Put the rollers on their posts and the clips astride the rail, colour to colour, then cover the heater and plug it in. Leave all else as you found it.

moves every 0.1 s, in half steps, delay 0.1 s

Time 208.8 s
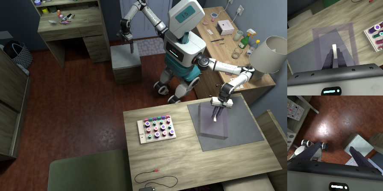C560 R462783539500600500438500578128e493718608 L627788368493593464402500520016e688747440

L413484487498532499500
L414490489500532500500
L413494491499532502500
L413496491499532502500
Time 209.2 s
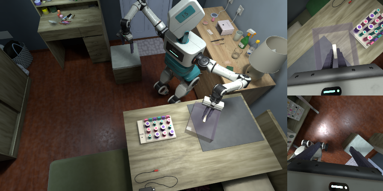C560 R462782539500600500438500578128e493718608 L607786365484593467410501544016e679751425

L413496491499532502500
L412498493500532500500
L414498494500532500500
L413498496499532502500
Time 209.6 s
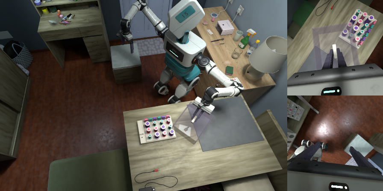C560 R462782539500600500438500578128e493718608 L587785364476593472424500565016e665758412

L413498496499532502500
L412498497499532502500
L410498498499532502500
L407500499497532501500
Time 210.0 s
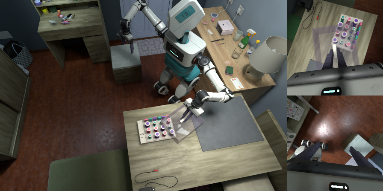C560 R462783539500600500438500578128e493718608 L568786363469593479443500582016e648764402

L404500500497532501500e417504479
L403502502500532500500e420498486
L405504503499530502500
L410506503499526502500
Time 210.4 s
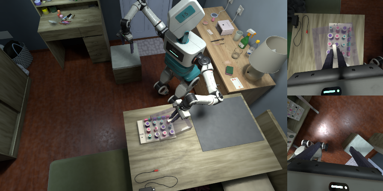C560 R462783539500600500438500578128e493718608 L546786363466593488466500594016e629765398

L416508504499524502500
L438512503499518502500
L462514501499510502500
L482508500
